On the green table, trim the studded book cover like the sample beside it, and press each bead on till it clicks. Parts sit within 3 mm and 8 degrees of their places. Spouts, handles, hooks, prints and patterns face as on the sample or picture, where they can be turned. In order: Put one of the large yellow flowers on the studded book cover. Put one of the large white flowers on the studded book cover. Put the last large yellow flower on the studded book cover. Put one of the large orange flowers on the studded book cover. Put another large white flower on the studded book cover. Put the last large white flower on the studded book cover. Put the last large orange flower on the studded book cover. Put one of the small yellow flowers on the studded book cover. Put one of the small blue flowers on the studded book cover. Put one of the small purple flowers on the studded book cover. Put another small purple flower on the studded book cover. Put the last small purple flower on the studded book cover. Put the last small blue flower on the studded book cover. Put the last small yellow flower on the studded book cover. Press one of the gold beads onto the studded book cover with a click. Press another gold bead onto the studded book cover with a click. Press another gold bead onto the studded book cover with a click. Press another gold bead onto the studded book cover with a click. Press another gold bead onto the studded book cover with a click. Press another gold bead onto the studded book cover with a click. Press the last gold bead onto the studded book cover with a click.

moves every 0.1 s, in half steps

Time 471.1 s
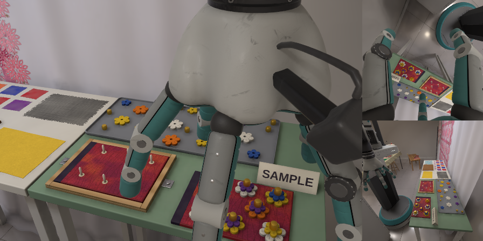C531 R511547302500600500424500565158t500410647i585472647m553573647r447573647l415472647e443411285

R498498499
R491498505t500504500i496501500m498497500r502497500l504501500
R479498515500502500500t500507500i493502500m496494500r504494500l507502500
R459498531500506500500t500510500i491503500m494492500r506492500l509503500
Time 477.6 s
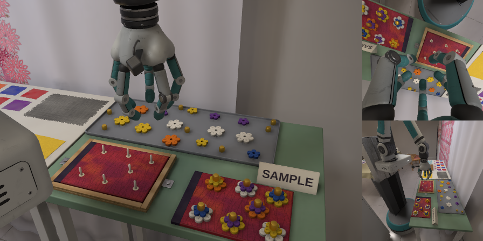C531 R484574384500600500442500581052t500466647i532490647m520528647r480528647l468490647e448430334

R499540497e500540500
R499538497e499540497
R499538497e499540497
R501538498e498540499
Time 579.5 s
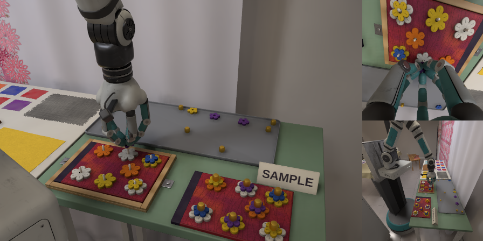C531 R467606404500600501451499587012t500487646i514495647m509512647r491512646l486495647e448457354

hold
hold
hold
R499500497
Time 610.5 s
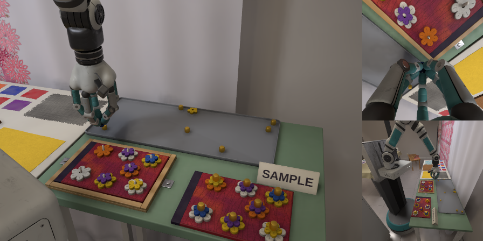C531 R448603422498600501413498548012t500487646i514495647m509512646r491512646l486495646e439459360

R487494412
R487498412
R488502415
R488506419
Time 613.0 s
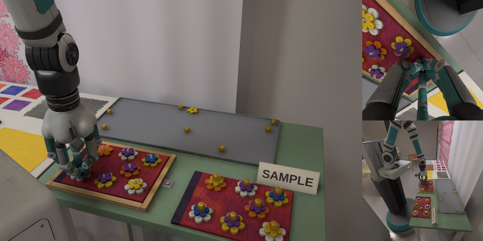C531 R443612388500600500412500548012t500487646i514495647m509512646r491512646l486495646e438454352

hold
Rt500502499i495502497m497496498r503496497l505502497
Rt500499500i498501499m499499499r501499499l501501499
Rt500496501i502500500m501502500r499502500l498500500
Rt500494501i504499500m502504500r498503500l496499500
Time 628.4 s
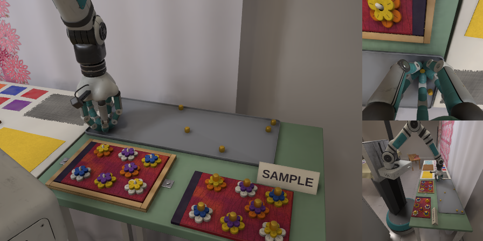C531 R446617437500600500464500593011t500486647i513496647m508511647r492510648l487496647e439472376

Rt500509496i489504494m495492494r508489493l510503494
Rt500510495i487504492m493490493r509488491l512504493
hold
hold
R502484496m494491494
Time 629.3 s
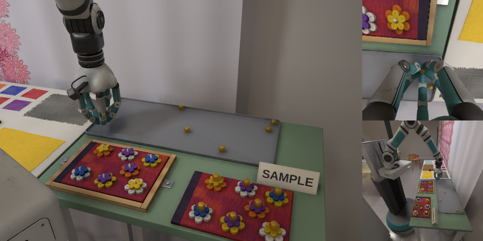C531 R447608432500600500464500593009t500487647i512496646m507510646r493510647l488496646e438465368

R518466410
R518488406
R517506414
R511516437
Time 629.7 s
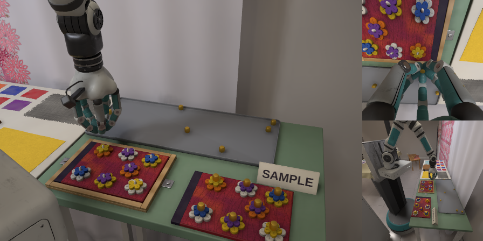C531 R451604413500600501464499593009t500487647i512496646m507510646r493510647l488496646e440457357

R507520462
R503512482
hold
R499498497
hold
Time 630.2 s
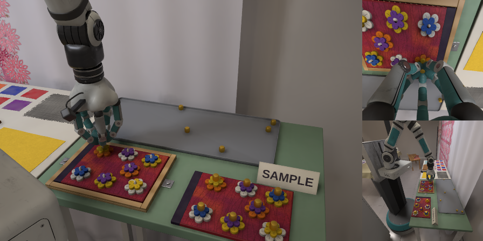C531 R452607408500600500464500593009t500487647i512496646m507510646r493510647l488496646e441457357

R501500498t500511494i486506492m492489493r510486491l513503492
R502504496t500516490i480508486m488484487r514481485l519505487
R502508496i479508485r514480484l520505486
R500510496m488483486
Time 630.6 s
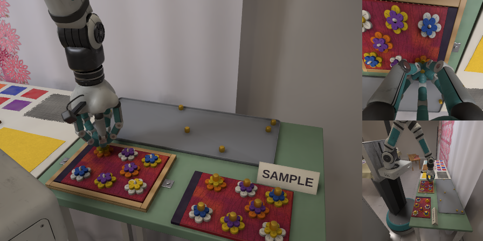C531 R452609408500600500464500593008t500488646i512496646m506510646r493509647l489496645e441458358

R499508497t500516490
R501508498
R501506498
hold
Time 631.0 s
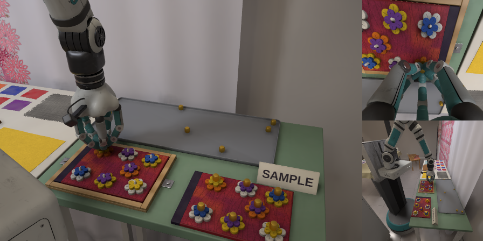C531 R452610408500600500464500593008t500488646i512496646m506510646r493509647l489496645e441459360

hold
R499504497i479507486m489483487r515480483l519505487
R499508497
R499512497
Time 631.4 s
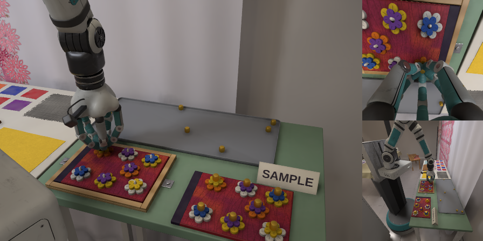C531 R452611408500600500464500593008t500488646i512496646m506510646r493509647l489496645e441459360

R500514496
hold
hold
R499506497i478507485m488483486l520506487
R500500496t500512493i483506489m491487490r512485488l515505490
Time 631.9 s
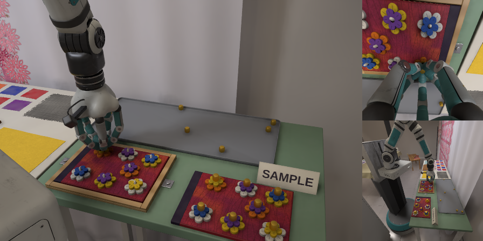C531 R452611408500600500464500593008t500488646i512496646m506510645r493509647l489497645e441459360

Rt500504498i494502497m497495497r504495497l505502497
Rt500499500i501500500m501500500r500500499l500499500
Rr500500499l500499500
Rt500499500m501500500l500500499
Ri501500500m500501500r500500499l499500500
Rt500498500i502499500m501502500r499501500l498499500
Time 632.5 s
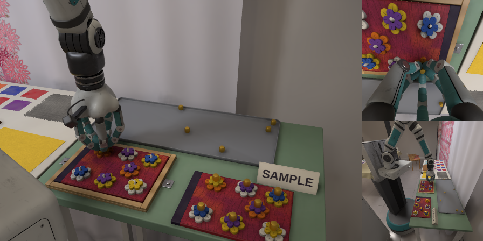C531 R452611408500600500464500593012t500486647i514496647m508512646r492511647l486496646e441459360

R501500498l498499500
Rt500498499m501501499r499501500
Rl500500499
R500496496t500499500i501500500r498502501
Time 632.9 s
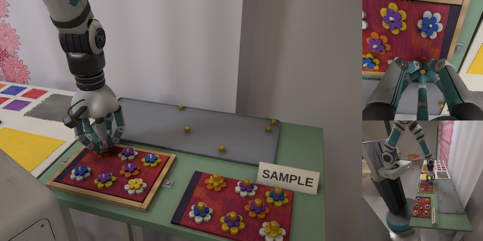C531 R452611408500600500464500593015t500483646i515495647m508513645r491512647l485495645e441459360

R503482499m501501500r498503500
R510466502t500498501i503499500m502502501r497504500l498499501
R531454513t500497500i503499500m503502501r498504500l497499502
R555450523m502502501l496499502
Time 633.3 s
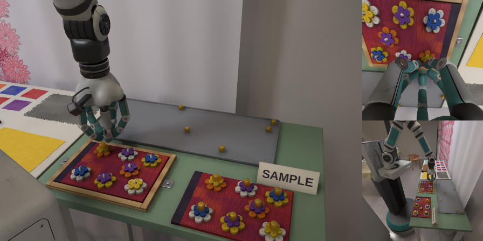C531 R456604410500600500464500593022t500481646i518494646m510515646r488515647l484495646e442456356

R577460534m502502501l497499501
R590476540
R595492542
R595500542
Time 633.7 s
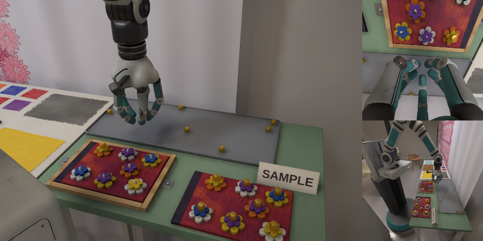C531 R476600420499600500464500593024t500480646i518494647m512516647r488516647l481494646e449459357

R593508541
R591514541
R586522538
R577528532
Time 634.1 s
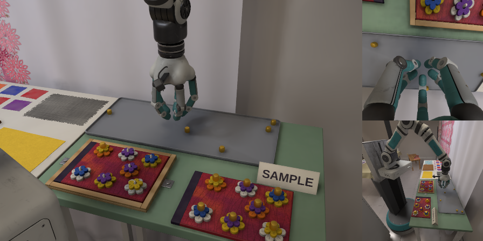C531 R496604429499600500464500593024t500480646i518494647m512516647r488517647l481494646e460468364

R553528522
R530524512
R512512503
R504502500
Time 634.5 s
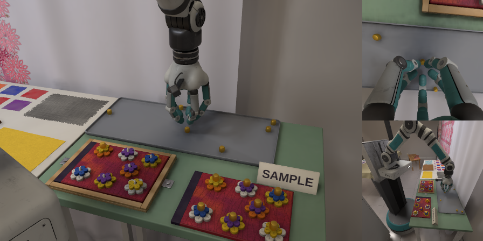C531 R502608431500600500464500593024t500480646i518494647m512516647r488517647l481494646e465474368

R501498498
hold
R499500497
R499508497
R499518497
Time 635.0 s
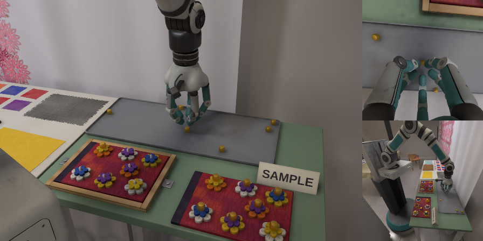C531 R502610431500600500464500593024t500480646i518494647m512516647r488517647l481494646e465475369

R499526497
R500528496
R500524496
R499516497
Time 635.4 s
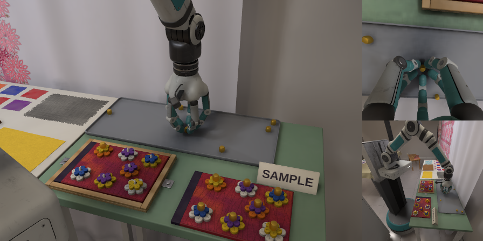C531 R502616431500600500464500593024t500480646i518494647m512516647r488517647l481494646e466478371

R499508497
R501504498
hold
hold
Rt500501500i498501500m499499500r502498499l501500500
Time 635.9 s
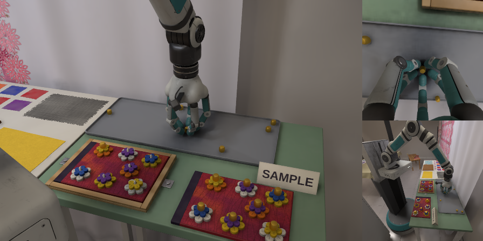C531 R502617431500600500464500593024t500480646i518494647m512516647r488517647l481494646e467479372

Rt500504500i495502500m497496500r504495499l505501500
hold
Rt500504500i495502500m497496500r503496500l505502500
Rt500504500i495502500m497496500r503496500l505502500
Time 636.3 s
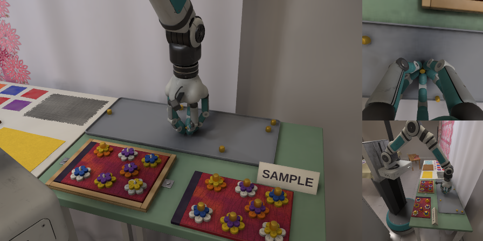C531 R502617431500600500464500593014t500484646i514496647m509512647r492512647l486495647e467479372

Rt500504500i495502500m497496500r502496500l505502500
Rt500504501i499500500m497495500r500499500l501500500
Rt500501499i495501497m498497498r502497498l504501498
Rt500504497i491503494m495493494r505493495l509503494
Rt500507494i486504491m493490491r508489492l514505491
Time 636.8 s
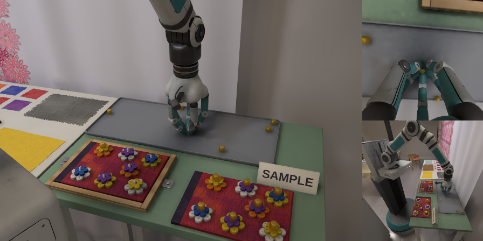C531 R502617431500600500464500593011t500486647i512496647m507510647r492511647l487496647e467479372

Rt500508495i487505492m493490492
hold
hold
R500486496i488504493
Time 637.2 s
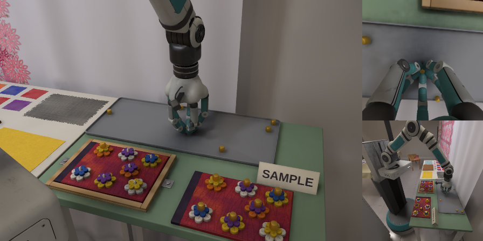C531 R502617431500600500464500593009t500487646i511496646m507510646r493510646l488496647e467479372

R497472492
R488456478
R477446462
R464450441
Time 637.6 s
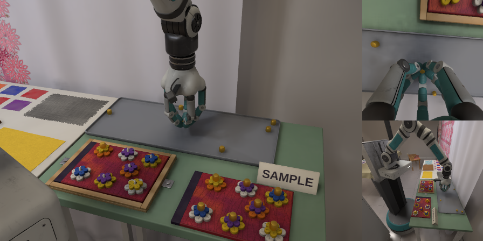C531 R499608427500600500464500593009t500487646i511496646m507510646r493510646l488496647e464471366

R454462422
R451478415
R449492414
R452504419
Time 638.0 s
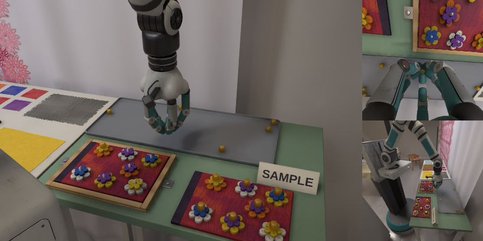C531 R488603410500600501464500593009t500487646i511496646m507510646r493510646l488496647e457460355

R457512428
R470516448
R481518468
R492510484
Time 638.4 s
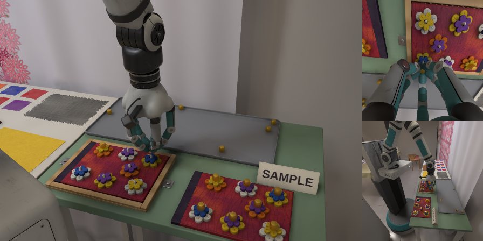C531 R481607398500600500464500593009t500487646i511496646m507510646r493510646l488496647e455457352

R499502493
hold
hold
R499502497t500511494i482507489m490486490r511486489l519505488
R499508497t500514492i479508486m488483487r513483486l522506485
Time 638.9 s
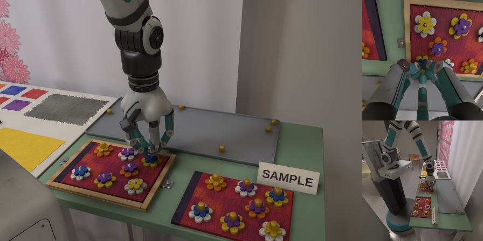C531 R481608398500600500464500593009t500487646i511496646m507510646r493510646l488496647e455457352

R499510497i479508485r513482486l523507484
R501508498i478508485
R501506498t500513492
R501506498
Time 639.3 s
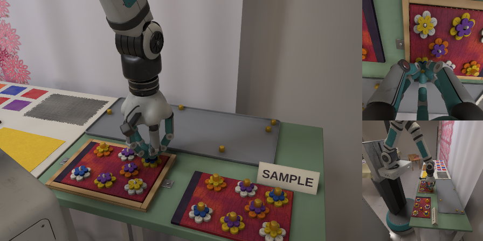C531 R481610398500600500464500593007t500488645i511496647m507510646r493509646l488496646e456459354

hold
hold
R499504497
R499508497
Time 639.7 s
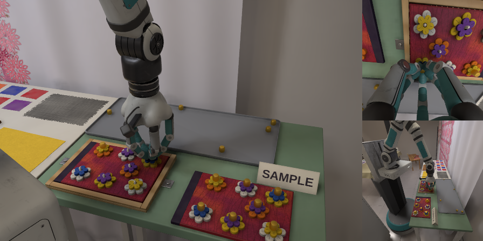C531 R481611398500600500464500593008t500488645i511496647m507510646r493509646l488496646e456459354

R501512498
R501514498
hold
hold
R499506497
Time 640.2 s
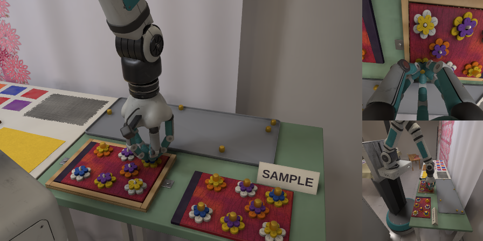C531 R481611398500600500464500593008t500488645i511496647m507510646r493509646l488496646e456459355

R499500497t500511494i483506489m491487491r509487490l517505489
Rt500504498i494502497m497495497r503495497l506502497
Rt500499500i500501500m501500500r500501500l499500500
Ri501500500
Rt500499500m500500499r500501500
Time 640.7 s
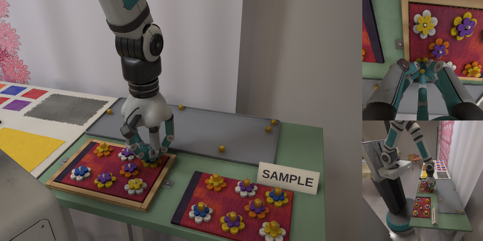C531 R481611398500600500464500593012t500486646i513496647m508511646r492511646l486496647e456459355

Ri501500499m500501499l500500499
Rt500498499i501500499m501501499r499501499l499500499
hold
R501496498i501500500m501501500
R504482500t500499500i502499500m501502500r499502500l498499500
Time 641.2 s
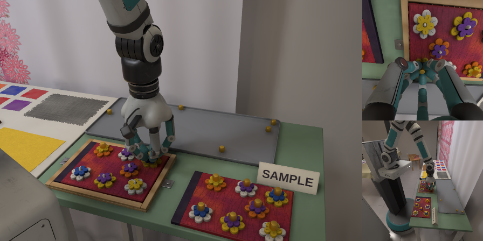C531 R481611398500600500464500593014t500484645i514495646m508512645r491512645l485495646e456459355

R511468500t500498500i503499500l497499500
R534456508t500498501i504499500m502503501r498504501l496499501
R559454514t500497501m502503501r498503501
R580466521
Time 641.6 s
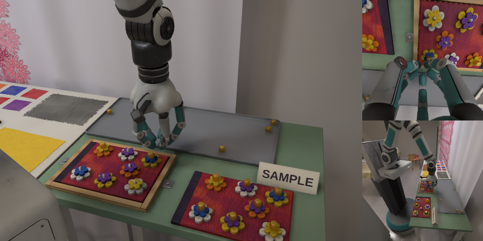C531 R488603400500600500464500593020t500482646i518494646m510514646r490515646l482494646e456457350

R594482524
R599498527m501501500r499501500
R598508526
R589518525
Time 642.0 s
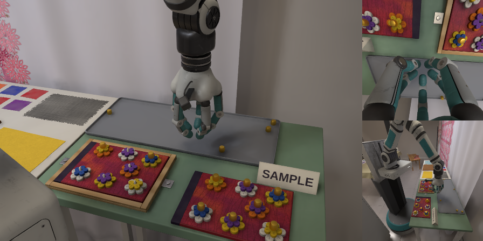C531 R509602406499600500464500593023t500480646i518494646m511516646r489516646l482494647e466463353

R578524520
R554528512
R530526506
R513514501
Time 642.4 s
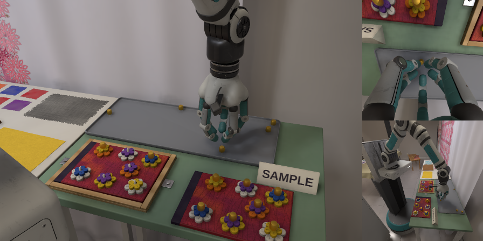C531 R522608409499600500464500593024t500480646i518494646m511516646r489516646l482494647e474471358

hold
hold
hold
R498508499
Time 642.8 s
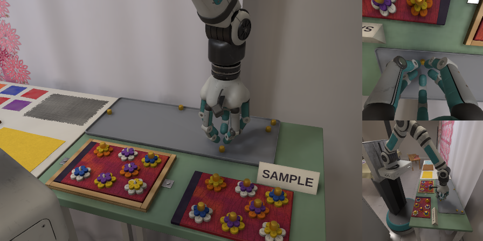C531 R522608409500600500464500593024t500480646i518494646m511516646r489516646l482494647e475471358

R498518499
R498526499
R499530497
R499526497
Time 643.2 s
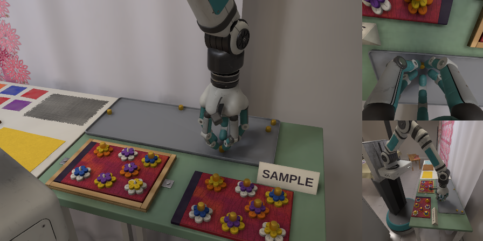C531 R522614410500600500464500593024t500480646i518494646m511516646r489516646l482494647e476474360

R501518498
R501510498
hold
R499500497
Rt500501500i499500500m500499500r500499500l502500500
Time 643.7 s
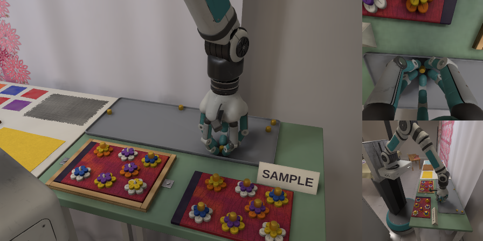C531 R522617410500600500464500593024t500480646i518494646m511516646r489516646l482494647e477476361

Rt500504500i496501500m498496500r502496500l505501500
hold
Rt500504500i495501500m497496500r503496500l505502499
Rt500504501i495502500m497496500r503496500l505502500
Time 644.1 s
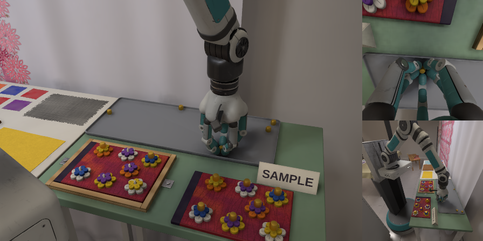C531 R522617410500600500464500593016t500484646i515495647m510513646r490513647l486495647e477476361

Rt500504500i495502500m497496500r503496500l505502500
Rt500505500i499500500m497496500r503496500l501500500
Rt500502499i497501498m499498499r501499499l503501498
Rt500504497i492502495m496494495r504495495l508502495
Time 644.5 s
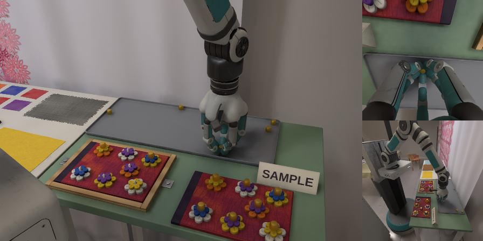C531 R522617410500600500464500593011t500487648i513496647m508511648r492511648l487496647e477476361

Rt500508495i488504493m493491493r507491493l513504493
R501498498t500509495i487504492m492489492r508490493l514504492
hold
Rr506491494
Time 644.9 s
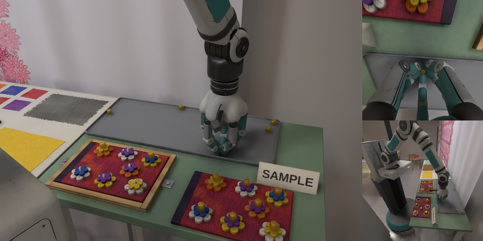C531 R522617410500600500464500593009t500487646i512496646m508511646r493510646l488497647e477476361

hold
hold
R496486498
R491470496
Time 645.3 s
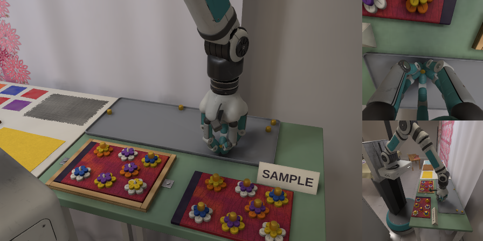C531 R522616410500600500464500593009t500487646i512496646m508511646r493510646l488497647e477475361

R470456494
R447450491
R424454490
R407466489
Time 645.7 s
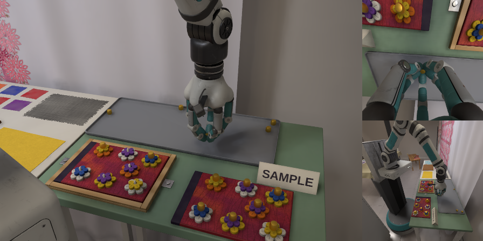C531 R511606408500600500464500593009t500487646i512496646m508511646r493510646l488497647e469466357

R399478488
R395488486
R395496486
R397500487
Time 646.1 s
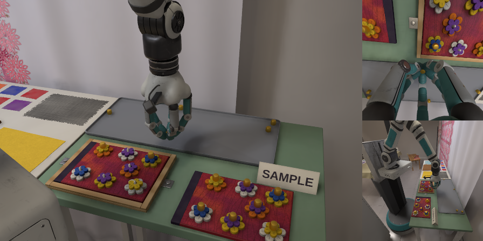C531 R488603406501600500464500593009t500487646i512496646m508511646r493510646l488497647e457459354

R403506488
R414512488
R437516491
R461516495
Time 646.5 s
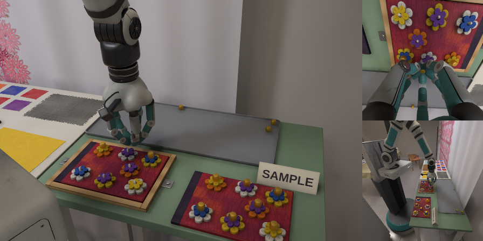C531 R469606404501600500464500593009t500487646i512496646m508510646r493510646l488497647e449457354

R483510495
hold
hold
hold
